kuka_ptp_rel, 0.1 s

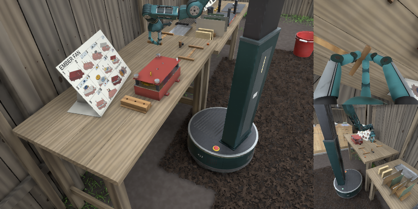R joints -40 28 67 -42 -109 -77, 454 218 911, 2 -5 -100, -32 95 -5, 8, tips 0 -22 152, 6 4 151, -6 4 148. Torso joints 797. Base. Camera -592 1151 1543, 59 -50 -64, -68 -73 -6

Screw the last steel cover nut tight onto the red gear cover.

PTP_REL {A1 -1.51, A2 -1.58, A3 4.56, A4 -0.66, A5 -0.77, A6 -3.64}
GRIP(0.0)
